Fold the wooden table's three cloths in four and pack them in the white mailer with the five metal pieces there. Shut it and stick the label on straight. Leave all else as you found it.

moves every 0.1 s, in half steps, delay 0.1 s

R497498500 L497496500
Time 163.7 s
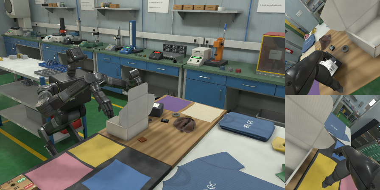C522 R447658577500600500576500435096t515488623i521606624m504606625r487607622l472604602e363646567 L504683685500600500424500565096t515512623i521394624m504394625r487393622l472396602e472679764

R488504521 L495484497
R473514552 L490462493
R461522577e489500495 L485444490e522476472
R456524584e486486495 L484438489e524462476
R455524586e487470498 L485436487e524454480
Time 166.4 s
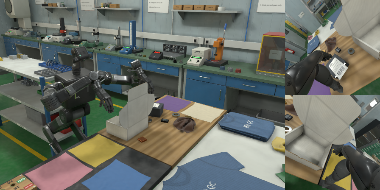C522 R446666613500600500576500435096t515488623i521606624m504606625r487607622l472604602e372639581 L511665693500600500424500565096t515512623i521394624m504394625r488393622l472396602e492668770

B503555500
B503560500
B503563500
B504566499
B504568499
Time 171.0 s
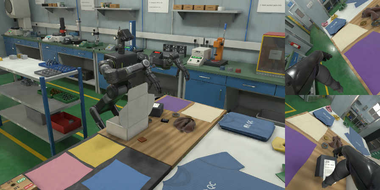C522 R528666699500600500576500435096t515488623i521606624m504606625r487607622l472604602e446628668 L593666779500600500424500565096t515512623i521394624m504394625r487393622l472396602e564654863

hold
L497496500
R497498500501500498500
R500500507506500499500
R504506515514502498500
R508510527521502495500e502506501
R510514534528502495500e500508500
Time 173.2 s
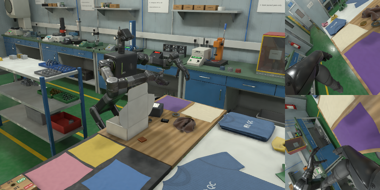C522 R555647741552473581546589500096t515488623i521606624m504606625r487607622l472604602e447646670 L593665779500600500424500565096t515512623i521394624m504394625r487393622l472396602e564654863

R522440513625526531500e519524515
R519460508623524537500
R518486498623524544500
R521508483619528549500
R523526470617532552500
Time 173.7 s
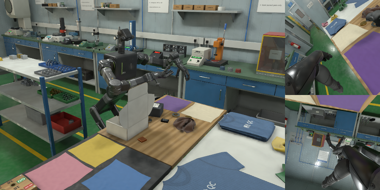C522 R563634740578439513534559574096t515488623i521606624m504606625r487607622l472604602e452651674 L593665779500600500424500565096t515512623i521394624m504394625r487393622l472396602e564653863

R528538453618538555500
R526546438617542552500e526514518
R522548430615546549500e527506517
R513552429616552544500e529502515
R504552435611556541500e529502518
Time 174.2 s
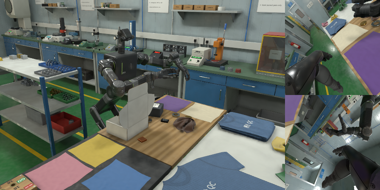C522 R570645726586497449550491586096t515488623i521606624m504606625r487607622l472604602e458655678 L593666779500600500424500565096t515512623i521394624m504394625r488393622l472396602e564654863

R494554442607558536500e528502519
R484550453599560533500e526500518
R475548466594560529500e525500517
R468542475585560528500e525500517
R465536483575558525500e523500516
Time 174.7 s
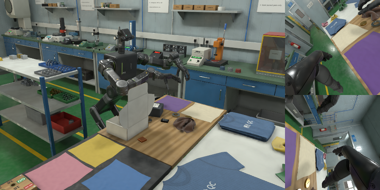C522 R567662713549568446587458526096t515488623i521606624m504606625r487607622l472604602e464655681 L593666779500600500424500565096t515512623i521394624m504394625r487393622l472396602e564654863

R462532491566554524500e521500515
R462526498558552521500e520498514
R462518503550548520500e518496513
R464514506541542519500e515496513
R467510506533536518500e514498512
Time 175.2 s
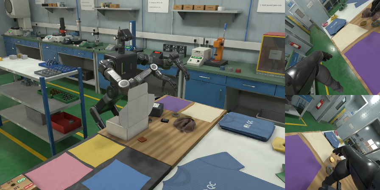C522 R557671712516596478591477465096t515488623i521606624m504606625r487607622l472604602e468655685 L593666779500600500424500565096t515512623i521394624m504394625r487393622l472396602e564654863

R471508507527530517500e511496508
R475506507522524513500
R481502506516518509500
R485500504508512506500
hold
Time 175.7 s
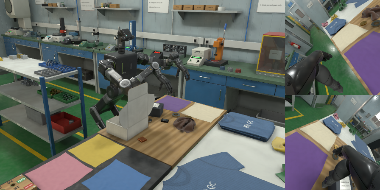C522 R551673715501600498581498441096t515488623i521606624m504606625r487607622l472604602e470655687 L593666779500600500424500565096t515512623i521394624m504394625r487393622l472396602e564654863

R496498499502500501500
hold
hold
hold
hold
R499502502t500505501i500495501m500494500r500494500l500496502e501492498 L492506490t500495501i500505501m500506500r500506500l500504502
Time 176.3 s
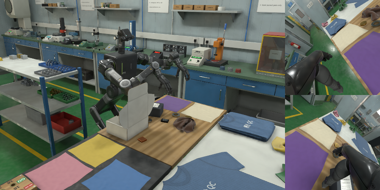C522 R550673715500600500580500440096t515488623i521606624m504606625r487607622l472604602e471656687 L593665779500600500424500565096t515512623i521394624m504394625r488393622l472396602e564654863

R499506502t500511501i500489501m500489500r500489500l500492504e501488496 L489518480500498500500t500489501i500511501m500511500r500511500l500508504
R500514503t500511501i500488501m500488500r500488500l500492504e499488494 L486530468t500489501i500512501m500512500r500512500l500508504
R500520503500502500500t500513500i500488500m500488500r500488500e498494496 L485538462500496500500t500487500i500512500m500512500r500512500
R500526503t500512500i500489500m500488500r500488500l501494503e498502499 L483542461t500488500i500511500m500512500r500512500l501506503
R499528504t500505500i500500499m500497500r500494500l501494503 L482544463500496500500t500495500i500500499m500503500r500506500l501507503
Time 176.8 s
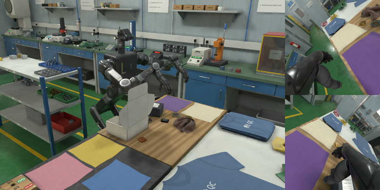C522 R550676716500600500580500440077t515500624i521592626m504593625r488594622l472596606e470654686 L592671774500600500423500564077t515500624i521408626m504407625r488406622l472404606e564657859

R499532504t500512500i500494500m500496500r500494500l500490502 L484544467t500488500i500506500m500504500r500507500l500510502
R501532506t500502500i500498500m500498500r500498500l500496501 L485544470498496499500t500498500i500502500m500502500r500502500l500505501
R500534503t500503500i500494500m500495500r500496500l500497500 L485548472t500497500i500506500m500505500r500504500l500504500
R500536503t500505500i500497500m500498500r500498500l500500499 L486548475501496498500t500495500i500503500m500502500
R500538503t501522497i500489499m500495499l499501499 L486548478t501479497i500511499m500505499
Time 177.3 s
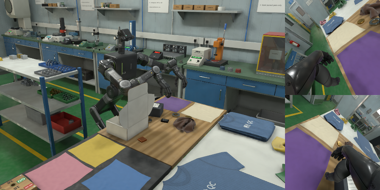C522 R551684717500600500579500439059t515511624i521584625m504585625r488584622l473584611e470657687 L588682766500600500422500562059t515489624i521416625m504415625r488416622l473414609e563664854

R499542502t500503500i500497500m500499500l499503498 L487550481500496500500t500497500i500503500m500501500
R498544503t500494500i500501500m500499500l499503498 L487552484t500506500i500499500m500501500
R499546502l499503498 L488550486
R499550502l499503498 L488552489
R499550502l499503498 L490552490
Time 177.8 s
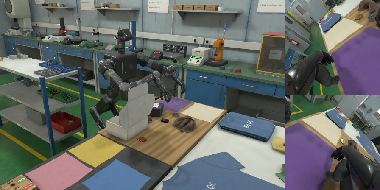C522 R552695717500600500579500439053t515514624i521581625m504583625r488583622l474582611e468663688 L586695762500600500420500560053t515486624i521419625m504417625r488417622l473415609e561670852

R499546502l499503498e492516504 L493546495
R499534502l499504498 L495534497
R498518499l499504498
Rl499504498 L496504499
Rl499503498
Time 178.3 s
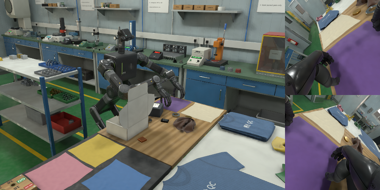C522 R552705718500600500579500439055t515512624i521582625m504583625r488583622l473581611e466667689 L584705760499600500420500560055t515488624i521418625m504417625r488417622l473415609e558674852

R497498500l499503498
Rl499503498 L498498499
Rl499504498
Rl499504498
Rl499504498
Rl499504498
R497504500l499504498 L497504500
R497512500502500501500l499503498 L497512500502500501500
R498518499l499503498 L497516500
R498514499l499503498 L498514499502500501500
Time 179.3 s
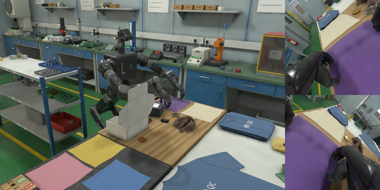C522 R552706718499600501579501439055t515512624i521582625m504583625r488583622l473581611e466668689 L584706760499600500420499560055t515488624i521418625m504417625r488417622l473415609e558674852

R498510499l499504498 L498510499
R497508500l499504498 L497508500
R497508500500500503500l499504498 L497508500
R497508500500500503500l499503498 Li500499500
Ri500501500l499503498
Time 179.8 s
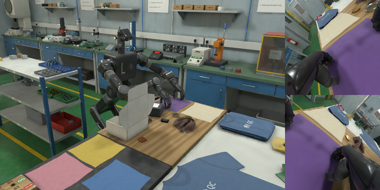C522 R552708718500600500579500439055t515512624i521582625m504583625r488583622l473582611e466669690 L584708760500600500420500560055t515488624i521418625m504418625r488417622l473415609e558675852

R496506499l499503498 L497506500m500500501
Rm500500501l499504498
Rl499504498
Ri501501501m500499501l499504498
Rl499504498 Li500499501m500499501
Rl499504498
Rl499503498
R498508499l499503498 L497506500m500499501
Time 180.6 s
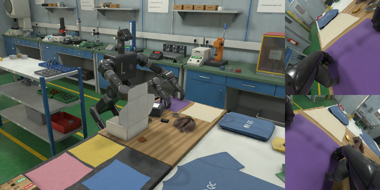C522 R552708718500600500579500439056t515512624i521582626m504583625r488583622l473582611e466669690 L584708760500600500420500560055t515489624i521418626m504418625r488417622l473415609e558675852

Rl499503498 Li501498500
Rl499504498
Ri500501500l499504498
Rl499504498
R496508499502500501500l499503498
R496506499500500500500l499503498 L497506500500500500500
R496506499498500499500l499503498 L497506500498500499500i500500499
R496506499497500498500l499504498 L496506502498500496500
Ri500501499l499504498
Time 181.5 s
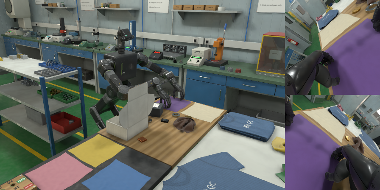C522 R552708718501600499579499439055t515512624i521582626m504582626r488583622l473581611e465669690 L584708760501600499420501560056t515489624i522417626m504418625r488417622l473415609e557675853

R496508499498500499500l499504498 L497506500
Ri500499500l499504498 L498506499500500500500
Rl499504498 Li500501501
R497506498l499503498 Lt500500501
Rt500499501l499503498
Rl499503498
Rl499504498 L497506500m500500499
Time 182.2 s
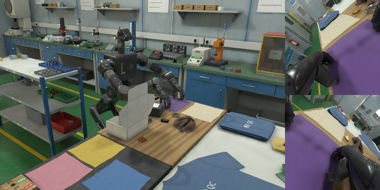C522 R552708718502600499579498439055t515512624i521582626m504582626r488583622l473581611e465669690 L584708760502600498420502560056t515489625i521418626m504417626r488417622l473415609e557675853

Rt499499500l499504498
Rl499504498 Lt500501500
Rt499498500l499503498
Rl499503498
R497506500502500501500l499503498 L497506500502500501500
Rl499504498 L497506500503500502500
R497506498500500503500l499504498 Lt500501499
Rl499504498 L497504500
R496506499m500501500l500504498
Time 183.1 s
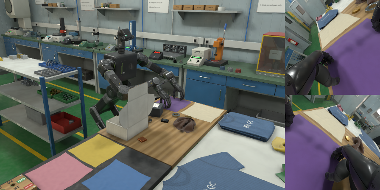C522 R552708718501600500579499439055t515511625i521582626m504582626r488583622l473581611e466669690 L584708760500600500420500560056t515488625i521418626m504417625r488417622l473415609e557675852

R496506499500500500500l500504498 Li499499499m500501500
Rl499503498
Rm500501500l499503498 Lt500500501
Rl499503498 Lm500501501
Rl499504498
Rt500499500m500501500l499504498
Rt500504500i500495500m500495500r500495500l499505498 Lt500496500i501505501m500505500r500505500l500505500
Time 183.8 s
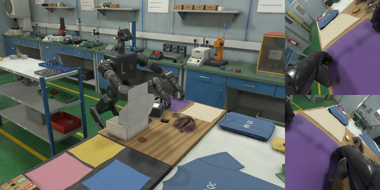C522 R552708718500600500579500439055t515511625i521582626m504582625r488583622l474581611e466669690 L584708760501600500420501560056t515488625i520417625m504418625r488417622l473415609e557675853

L497506500
Rt500504500i500495500m500495500r500495500l499504498 Lm500505500r500505500l500505500
Rt500505500i500495500m500495500r500495500l499504498 Lt500495500i500505500m500505500r500505500l500505500
Ri500495500m500495500r500495500 Li500506500m500505500r500505500l500505500
Ri500494500m500495500r500495500l499508498 Lm500505500r500505500l500505500
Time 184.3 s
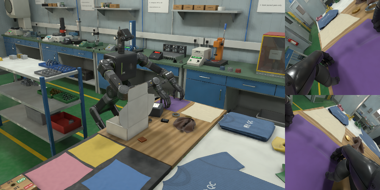C522 R552708718500600500579500439047t515514625i521576626m504576625r488576622l473582611e466669690 L584708760501600500420501560047t515486625i521423626m504424625r488424622l473422609e557675853

Rt500505500i500494500m500495500r500495500 Lt500495500i500506500m500505500r500505500l500505500
Ri500494500m500495500r500495500 Lt500495500i500506500m500505500r500505500l500505500
Rt500506500i500494500m500495500r500495500 Lt500494500i500506500m500505500r500505500l500505500
Ri500494500m500495500r500495500 Lt500494500i500506500m500505500r500505500l500505500
Rt500506500i500494500m500495500r500495500 Lt500494500i500506500m500505500r500505500l500505500
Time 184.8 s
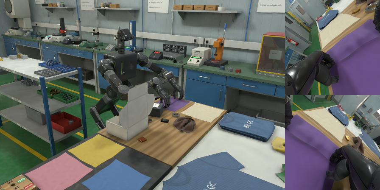C522 R552708718500600500579500439035t515517625i521567626m504568625r488569622l472590609e466669690 L584708760501600499420501560035t515482625i521432626m504432625r488432622l473430609e557675853

Rt500506500i500494500m500495500r500495500 Lt500494500i500507500m500505500r500505500l500505500
Rt500506500i500494500m500495500r500495500 L500504500t500493500i500507500m500505500r500505500l500505500
Rt500507500i500494500m500495500r500495500 L500506500t500493500i500507500m500505500r500505500l500505500
Rt500507500i500493500m500495500r500495500 Lt500493500i500507500m500505500r500505500l500505500
Rt500507500i500493500m500495500r500495500 Lt500493499i500507499m500505500r500505500l500505500
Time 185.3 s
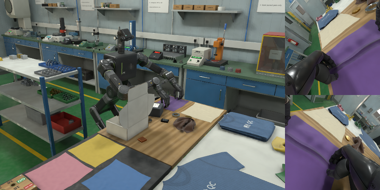C522 R552708718500600500579500439021t515523625i521559626m504561625r488561622l472590609e466669690 L584708760501600499420501560019t515475625i521441626m504439625r488440622l472438609e557675853

R497506498t500507500i500493500m500495500r500495500 L497506500t500492499i500508499m500505500r500505500l500505500
Rt500507499i500493499m500495500r500494500 Lt500492500i500508499m500505500r500505500l500505500
Rt500508499i500493498m500494500r500494500 Lt500494500i500507499m500506500r500505500l500505500
R498504496t500507499m500494499r500494500 Lt500495500i500506498m500505500r500505500l500505500
R498504496m500494500r500494500 Lt500493500m500505500r500506500l500505500
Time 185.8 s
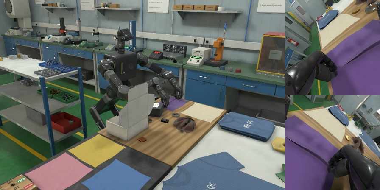C522 R552708718500600500579500439004t515531625i521549625m504553626r488553622l472590609e466669690 L584708760501600499420501560004t515467625i522449626m504447626r488447622l472445609e557675853

R498506496t500501500m500494500r500495500 Lt500494500m500506500r500505500l500505500
Rt501516495i499492497m500496498 Lt501488496i499505498m500503498
Rt504532486i498483492m501493495l500499500 Lt503471488i497515494m500508496
Rt506543477i497477488m501490493l500498501 Lt505458478i496523489m501512493
R497506498 Lt506455475i495524487m501513493
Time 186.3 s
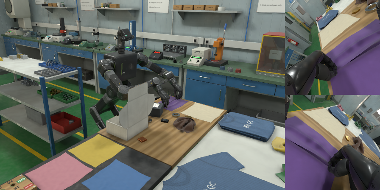C522 R552708718501600500579499439000t515534624i521549625m504549625r488547622l472589609e466669690 L584708760501600499420501561000t515464625i524452625m503451625r488453622l472451609e557675853

Rl500498501
Ri497476487
Rl501500500
Rt505541477
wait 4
Rm497488494
hold
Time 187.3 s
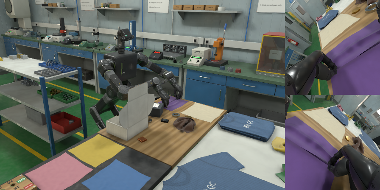C522 R552708718501600499579499439000t516535624i521549625m508549625r488547622l473588610e466669690 L584708760501600499420501561000t515462624i522451625m506450626r488453622l472451609e557675853

R497502498 L500500500
R497496498i496475486 L500494500
R498486496t506542477m501487493 L500486500
R497478498 L499478502
R497470498 L499470502
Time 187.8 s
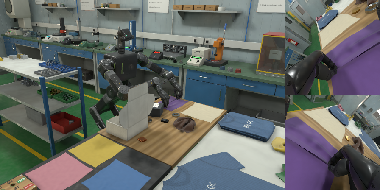C522 R552707718500600500579500439000t516535624i522549625m504549625r488547622l473588610e466669690 L584707760500600500420500561000t515462624i522451625m506450626r488453622l472451609e558675852

R496470499 L497470500
R497472498 L498470499
R498474499 L498472499
R501472496 L501472498
R501472496 L501472498
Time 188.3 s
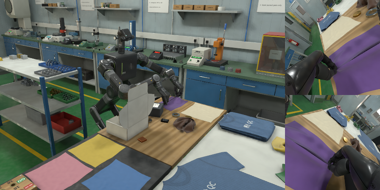C522 R552701718500600500579500439000t517537624i522551626m503548625r488547622l473588610e467666689 L584701760501600500420501560000t515461624i522451625m506450626r488453622l472451609e559673851

R502472494 L502472497
R503474495 L503472495
R503478495 L505478496
R501484496 L504482498
R498490496 Lm499515492
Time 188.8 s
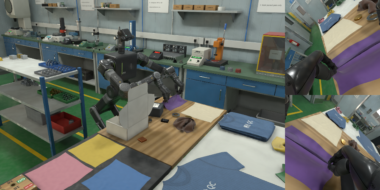C522 R553695717500600500579499439000t517537624i522551626m503547625r488547622l473588610e468663689 L585695759500600500420501560000t514460624i522452625m507448626r488453622l472451609e561671849

R498494496 L500494500
hold
hold
hold
hold
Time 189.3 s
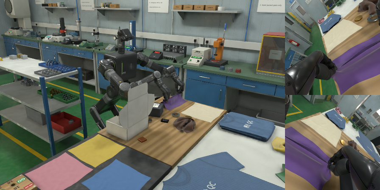C522 R554694716500600500579499439000t518539624i522552626m503546624r488547622l473588610e469663689 L586694759500600500420500561000t512459623i522453625m502449626r488453622l472451609e561671848

R502488494 L504486498
R507476490 L510474492
R516462484 L519460487
R523458482e518466498 L524456483
R529456476 L528456481
R530460475 L529460479
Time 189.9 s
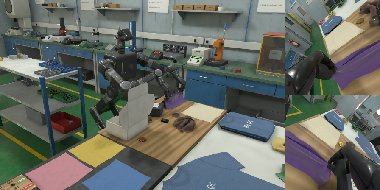C522 R557688714500600500579500439000t518539624i522552626m503546624r488547622l473588610e471659689 L589688756500600500420501561000t512459623i522453625m502449626r488453622l472451609e563669844

R529466472498500496500 L532466476498500496500
R531472473496500492500 L533470474496500492500
R532474471492500490500 L534476475492500490500
R535476471491500489500 L536476474492500487500
R537480468490500486500 L539480471490500486500
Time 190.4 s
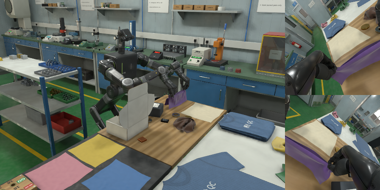C522 R565681708504600497579496439000t518539624i522552626m503546624r488547622l473588610e475653689 L597680750504600497421505561000t512459623i522453625m502449626r488453622l472451609e566666837

R537484468490500486500 L541482470490500486500
R531490470491500489500 L536488474491500489500
R523492477491500491500 L525492481494500491500
R512496486495500494500 L514496490
L505498496498500496500
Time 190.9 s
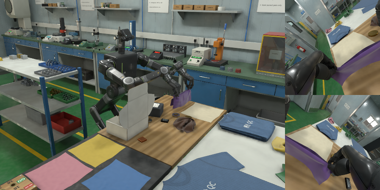C522 R574678701512599490579485440000t518539624i522552626m503546624r488547622l473588610e476651691 L606677743512599490421516560000t512459623i522453625m502449626r488453622l472451609e566666833

hold
hold
hold
hold
hold
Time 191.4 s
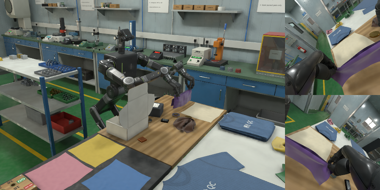C522 R575677701514598489578483440000t518539624i522552626m503546624r488547622l473588610e477652691 L607677743514598489422517560000t512459623i522453625m502449626r488453622l472451609e566666833

hold
R497508498498500499500 L496506502500500497500
R496518499498500496500 L496516502498500496500
R492528501496500495500 L492526504497500493500
R489530505495500494500 L491530506496498492500e490514525
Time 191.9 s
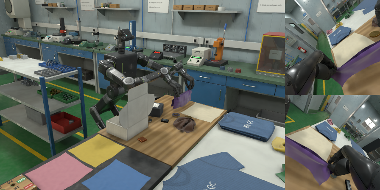C522 R575679701515598489578482440000t518539624i522552626m503546624r488547622l473588610e476653691 L606679743515598489422519560000t512459623i522453625m502449626r488453622l472451609e566667834

R485530507495500494500 L487528508496498492500
R484524509496500492500 L486524510496500492500
R480518511496500492500e484514491 L481520513496500492500
R476514513494500491500 L479514517494500491500
R473510518493500493500 L475510519493500493500
